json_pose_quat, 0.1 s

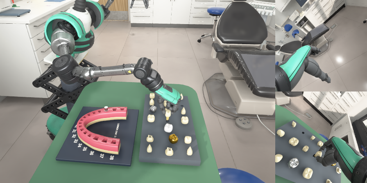R 632 -549 76, 0 -1 -100, 100 4 0, 7, tips 16 30 124, 16 61 125, 7 44 66, -10 40 58, -21 40 53. L 408 435 278, 0 0 -100, -100 0 0, 96, tips 15 12 123, 21 -106 124, 4 -106 125, -13 -107 122, -28 -104 102. Base. Camera 584 -1186 584, -10 83 -55, 99 11 -1
{"right": {"position": [0.632, -0.549, 0.076], "rotation": [0.001, 0.691, 0.723, -0.003], "gripper": 0.007, "thumb": [0.016, 0.030, 0.124], "index": [0.016, 0.061, 0.125], "middle": [0.007, 0.044, 0.066], "ring": [-0.010, 0.040, 0.058], "little": [-0.021, 0.040, 0.053]}, "left": {"position": [0.408, 0.435, 0.278], "rotation": [0.000, -0.707, 0.707, -0.002], "gripper": 0.096, "thumb": [0.015, 0.012, 0.123], "index": [0.021, -0.106, 0.124], "middle": [0.004, -0.106, 0.125], "ring": [-0.013, -0.107, 0.122], "little": [-0.028, -0.104, 0.102]}, "base": [0.000, 0.000, 0.000]}

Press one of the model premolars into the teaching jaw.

{"right": {"position": [0.606, -0.561, 0.111], "rotation": [0.001, 0.649, 0.761, -0.003], "gripper": 0.000, "thumb": [0.017, 0.049, 0.118], "index": [0.019, 0.041, 0.118], "middle": [0.007, 0.043, 0.064], "little": [-0.021, 0.041, 0.052]}}
